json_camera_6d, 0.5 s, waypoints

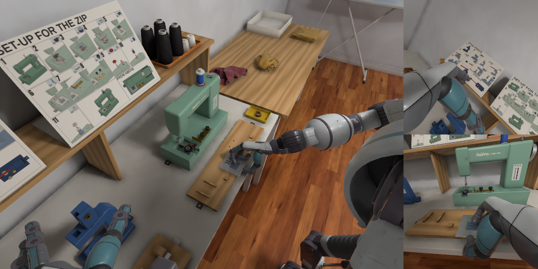R 159 144 1014, -50 82 29, -75 -57 34, 21, tips 24 29 134, 26 85 135, 9 56 79. L -207 151 399, -33 -42 85, 94 -15 29, 119, tips 21 13 152, 30 -130 154, 6 -130 154. Base. Camera 850, 1 -69 -72
{"right": {"position": [0.159, 0.144, 1.014], "rotation": [-0.444, 0.045, -0.895, -0.746, -0.572, 0.341], "gripper": 0.021, "thumb": [0.024, 0.029, 0.134], "index": [0.026, 0.085, 0.135], "middle": [0.009, 0.056, 0.079]}, "left": {"position": [-0.207, 0.151, 0.399], "rotation": [-0.007, -0.896, -0.445, 0.944, -0.152, 0.292], "gripper": 0.119, "thumb": [0.021, 0.013, 0.152], "index": [0.030, -0.130, 0.154], "middle": [0.006, -0.130, 0.154]}, "base": [0.000, 0.000, 0.000]}

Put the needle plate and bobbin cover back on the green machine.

{"right": {"position": [0.159, 0.134, 1.004], "rotation": [-0.445, 0.045, -0.894, -0.746, -0.572, 0.342], "gripper": 0.006, "thumb": [0.025, 0.035, 0.132], "index": [0.027, 0.078, 0.133], "middle": [0.009, 0.056, 0.079]}, "left": {"position": [-0.206, 0.151, 0.399], "rotation": [-0.007, -0.896, -0.445, 0.944, -0.152, 0.292], "gripper": 0.119, "thumb": [0.021, 0.013, 0.152], "index": [0.030, -0.130, 0.154], "middle": [0.006, -0.130, 0.154]}, "base": [0.000, 0.000, 0.000]}
